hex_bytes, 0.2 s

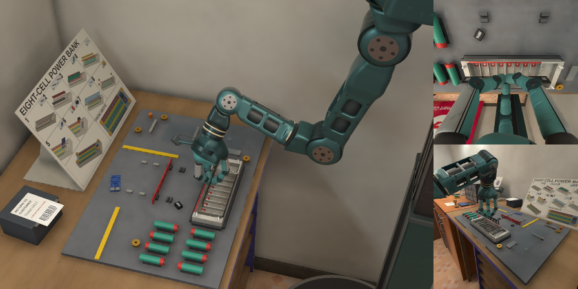R -21 1181 1123, 0 100 0, 70 0 71, 0, tips 0 -7 152, 6 3 152, -10 6 152. Base. Camera 1267, 0 68 73, 100 0 0

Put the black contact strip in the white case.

75E841833800800800FF980080080080C806806800800800800800800
